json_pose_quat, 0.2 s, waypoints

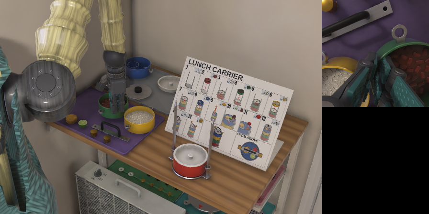R 563 -451 932, 0 0 -100, 99 13 0, 8. Base. Camera -882 -269 1985, 79 -20 -59, -23 -97 2
{"arm": {"position": [0.563, -0.451, 0.932], "rotation": [0.001, 0.658, 0.753, 0.001], "gripper": 0.008}, "base": [0.000, 0.000, 0.000]}

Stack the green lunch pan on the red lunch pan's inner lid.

{"arm": {"position": [0.557, -0.454, 0.981], "rotation": [0.005, 0.671, 0.742, 0.001], "gripper": 0.000}}
